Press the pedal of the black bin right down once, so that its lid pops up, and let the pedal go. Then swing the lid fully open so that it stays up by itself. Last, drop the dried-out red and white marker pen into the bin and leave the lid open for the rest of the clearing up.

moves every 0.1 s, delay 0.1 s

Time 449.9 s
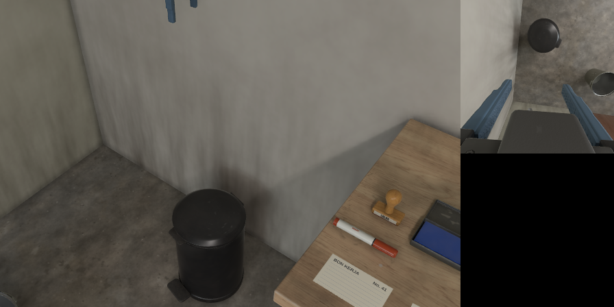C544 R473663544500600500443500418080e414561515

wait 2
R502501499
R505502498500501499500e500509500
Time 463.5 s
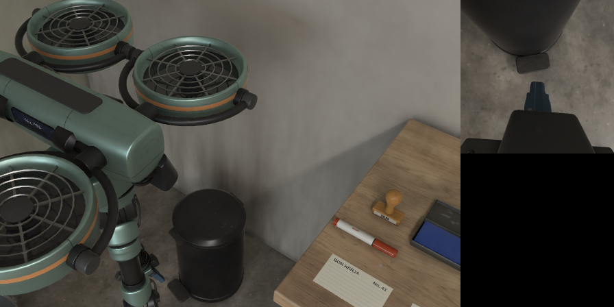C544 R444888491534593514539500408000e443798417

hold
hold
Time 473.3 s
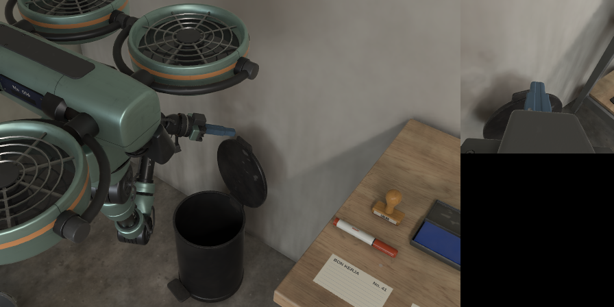C544 R506757538590538522524500403000e437776464

R500479500e500480500
R500480500e499480500
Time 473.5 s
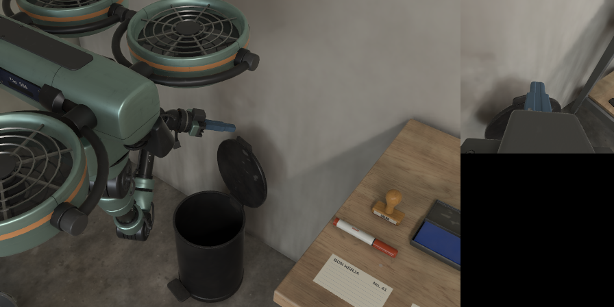C544 R506754538590538522524500403000e437774464

R500480500e499480500
R500480500e500480500
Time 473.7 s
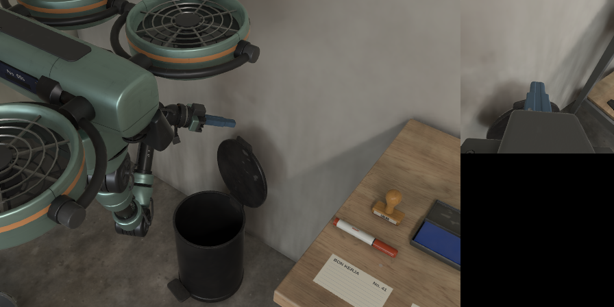C544 R506748538590538522524500403000e436767464

R500481500e500480499
R500480500e500480499
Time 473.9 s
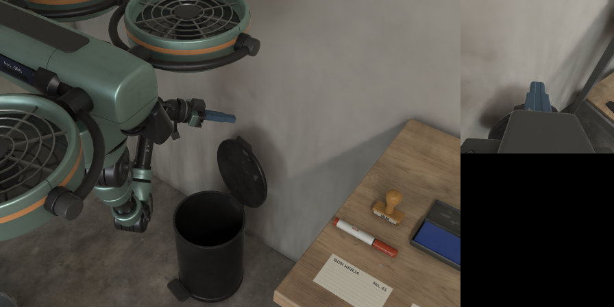C544 R506744538590538522524500403000e436762464

R500480500e500480499
R500480500e500480500
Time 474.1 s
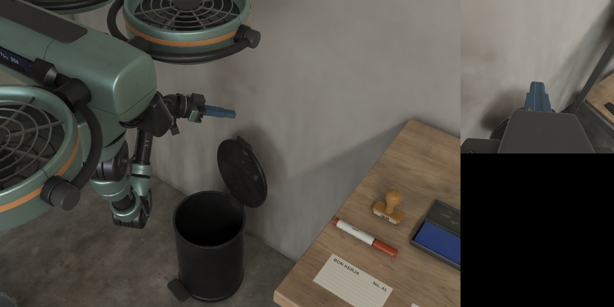C544 R506739538590538522524500403000e436758464

R500480500e500480500
R500480500e500480500
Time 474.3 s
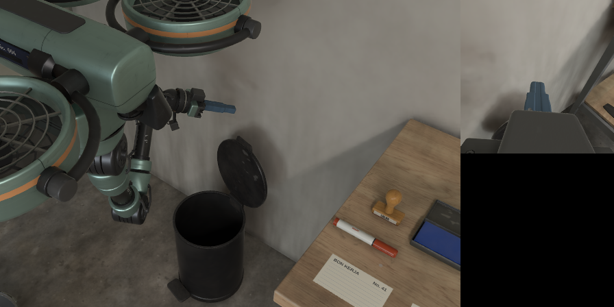C544 R506735538590538522524500403000e436753464

R500480500e500480499
R500483500e500480498
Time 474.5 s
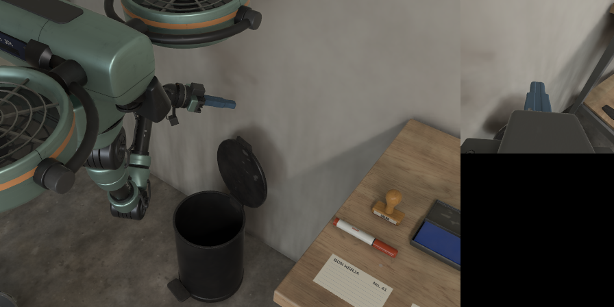C544 R506731538590538522524500403000e436751464

R500487500e500482496
R500492500e500488497
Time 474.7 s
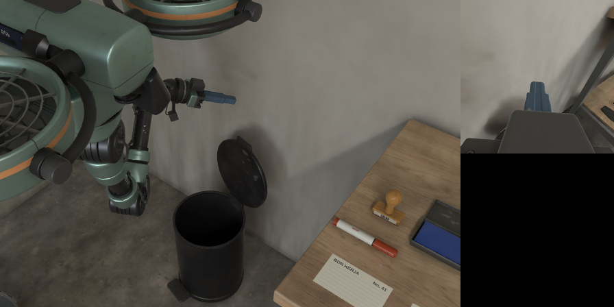C544 R506727538590538522524500403000e436745463

R500497500
hold
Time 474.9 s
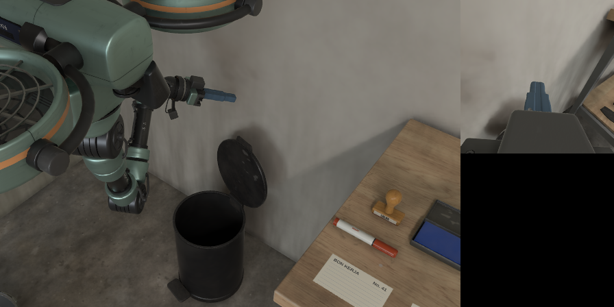C544 R506726538590538522524500403000e436744462

hold
hold
hold
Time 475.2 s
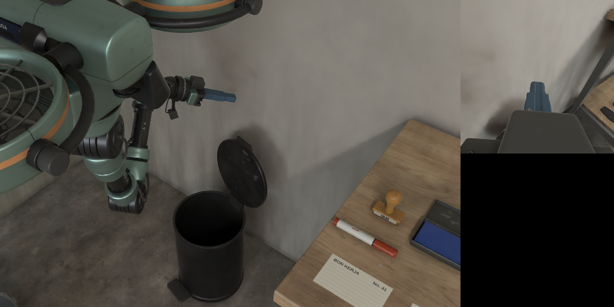C544 R506726538590538522524500403000e436744463

R502496496500501501510
R505491491500502501509
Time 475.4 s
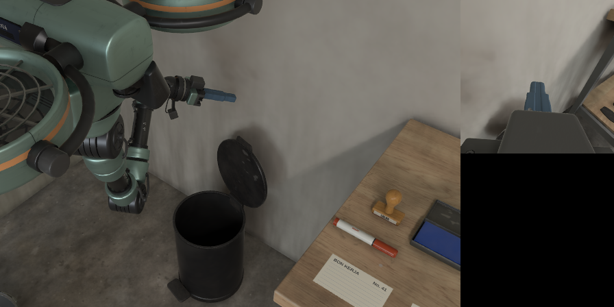C544 R506726538590538521523500403000e436744463

R509484482501504502500
R512479474501506504500
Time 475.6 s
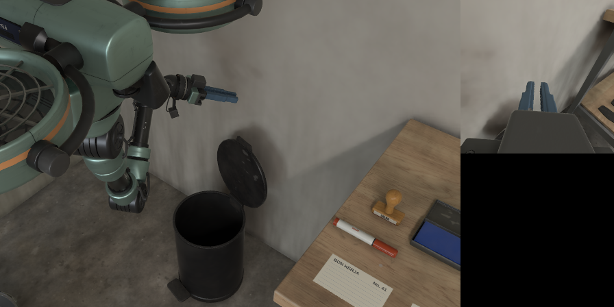C544 R508723534590539519521501402008e437743463

R515473468501508505504
R517469464501509506507
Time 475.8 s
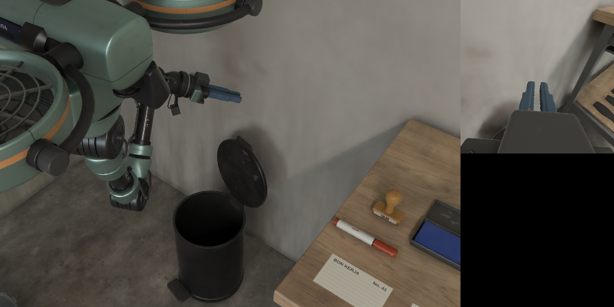C544 R511717527589543514515503401012e439742466

R518469463501509506500
R518469462501509506504
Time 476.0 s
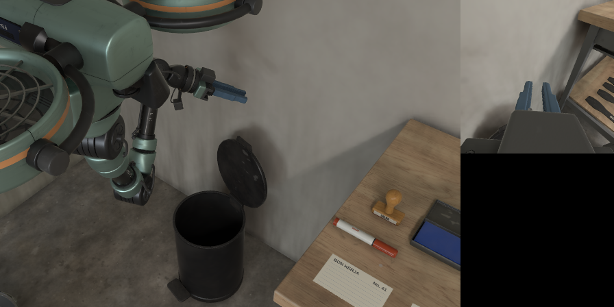C544 R514710518588547509508504400015e441740471

R517468462500509506500
R517468463500509505504e514480532
